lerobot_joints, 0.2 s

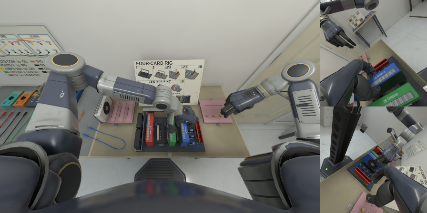R joints -100 -65 114 95 105 -112 -80, 346 -334 206, 1 0 -100, -18 98 0, 38, tips 15 20 124, 24 73 126, 7 73 126, -10 40 66, -21 39 60. L joints 9 90 -106 104 81 -38 8, 317 -123 138, 0 0 -100, 0 100 0, 28, tips 16 -24 124, 24 -67 125, 6 -67 125, -11 -44 56, -20 -37 58. Torso joints 620. Base. Head 0 57. Camera 103 -2 647, 54 0 -84, 0 -100 0
{"right_j1.pos": -99.8, "right_j2.pos": -64.7, "right_j3.pos": 114.3, "right_j4.pos": 94.9, "right_j5.pos": 104.8, "right_j6.pos": -112.3, "right_j7.pos": -80.2, "right_grip.pos": 39, "right_thumb_x.pos": 14.9, "right_thumb_y.pos": 20.3, "right_thumb_z.pos": 124.5, "right_index_x.pos": 24.2, "right_index_y.pos": 72.9, "right_index_z.pos": 125.5, "right_middle_x.pos": 6.9, "right_middle_y.pos": 73.3, "right_middle_z.pos": 125.8, "right_ring_x.pos": -10.1, "right_ring_y.pos": 40.4, "right_ring_z.pos": 65.9, "right_little_x.pos": -21.1, "right_little_y.pos": 39.2, "right_little_z.pos": 59.6, "left_j1.pos": 9.4, "left_j2.pos": 89.7, "left_j3.pos": -105.7, "left_j4.pos": 103.6, "left_j5.pos": 81.1, "left_j6.pos": -38.2, "left_j7.pos": 7.5, "left_grip.pos": 29, "left_thumb_x.pos": 16.0, "left_thumb_y.pos": -23.7, "left_thumb_z.pos": 124.4, "left_index_x.pos": 24.4, "left_index_y.pos": -67.1, "left_index_z.pos": 125.2, "left_middle_x.pos": 5.5, "left_middle_y.pos": -66.9, "left_middle_z.pos": 125.3, "left_ring_x.pos": -10.5, "left_ring_y.pos": -43.6, "left_ring_z.pos": 55.7, "left_little_x.pos": -19.6, "left_little_y.pos": -36.8, "left_little_z.pos": 57.5, "t1.pos": 619.8, "forward.pos": 0.0, "left.pos": 0.0, "turn_left.pos": 0.0, "pan.pos": -0.1, "tilt.pos": 57.3}

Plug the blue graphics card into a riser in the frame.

{"right_j1.pos": -99.7, "right_j2.pos": -64.7, "right_j3.pos": 114.3, "right_j4.pos": 95.0, "right_j5.pos": 104.8, "right_j6.pos": -112.3, "right_j7.pos": -80.2, "right_grip.pos": 40, "right_thumb_x.pos": 15.0, "right_thumb_y.pos": 20.4, "right_thumb_z.pos": 124.5, "right_index_x.pos": 24.2, "right_index_y.pos": 72.9, "right_index_z.pos": 125.5, "right_middle_x.pos": 6.9, "right_middle_y.pos": 73.3, "right_middle_z.pos": 125.8, "right_ring_x.pos": -10.2, "right_ring_y.pos": 40.1, "right_ring_z.pos": 65.5, "right_little_x.pos": -21.6, "right_little_y.pos": 39.1, "right_little_z.pos": 59.2, "left_j1.pos": 9.4, "left_j2.pos": 89.7, "left_j3.pos": -105.6, "left_j4.pos": 103.5, "left_j5.pos": 81.5, "left_j6.pos": -38.3, "left_j7.pos": 6.9, "left_grip.pos": 14, "left_thumb_x.pos": 20.4, "left_thumb_y.pos": -64.7, "left_thumb_z.pos": 106.4, "left_index_x.pos": 20.9, "left_index_y.pos": -46.7, "left_index_z.pos": 117.3, "left_middle_x.pos": 5.3, "left_middle_y.pos": -45.7, "left_middle_z.pos": 115.3, "left_ring_x.pos": -10.3, "left_ring_y.pos": -42.8, "left_ring_z.pos": 55.6, "left_little_x.pos": -19.0, "left_little_y.pos": -37.7, "left_little_z.pos": 57.1, "t1.pos": 619.8, "forward.pos": 0.0, "left.pos": 0.1, "turn_left.pos": 0.0, "pan.pos": -0.2, "tilt.pos": 57.2}
